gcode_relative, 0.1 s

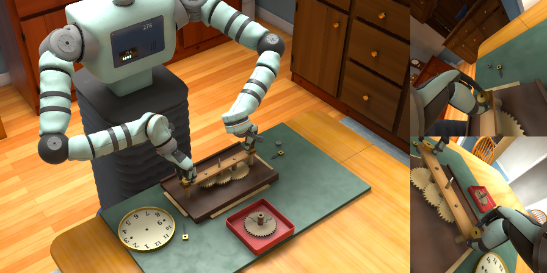R 414 -60 102, 0 -1 -100, 94 35 0, 16, tips 14 20 105, 13 60 106, 5 38 53. L 415 195 103, 1 0 -100, 52 -85 0, 16, tips 11 -20 104, 14 -60 105, 5 -37 53. Base. Camera 1453 -682 1264, -64 43 -63, 58 81 -3

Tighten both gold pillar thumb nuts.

T1 G91 G1 X0.2 Y-0.4 Z-0.7 A-0.2 B-0.2 C11.2 S18.9
T1 M100 (middle) 0.0 -0.6 3.7
T2 G91 G1 X-0.8 Y0.2 Z0.3 A0.1 B0.0 C11.4 S18.4
T2 M100 (index) -1.1 -1.3 0.0
T2 M100 (middle) 0.0 -1.0 2.0
